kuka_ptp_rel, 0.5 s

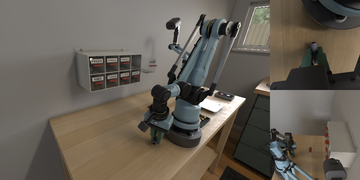R joints -39 -14 147 -5 98 157, 124 76 33, -6 -16 -98, -88 47 -3, 15. Camera 199 506 399, 5 -93 -35, -100 -8 5

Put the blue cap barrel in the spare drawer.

PTP_REL {A1 7.37, A2 -27.45, A3 -35.80, A4 -5.35, A5 -9.54, A6 -15.38}
GRIP(0.0)
